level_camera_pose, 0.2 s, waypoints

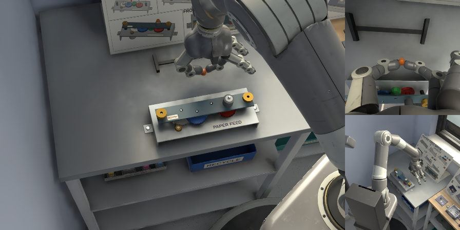R 119 968 672, 4 100 2, 97 -4 23, 7, tips 0 -18 158, 30 118 163, 0 13 160, -30 118 163. Base. Camera 1004, 3 87 49, 100 -4 0
R530742418504600502597496523007t500500500i500500500m500500500r500500500 B500500500

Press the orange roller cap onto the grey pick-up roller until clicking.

R535737410504600501597496523000t500504498i500492506m500496498r500492506
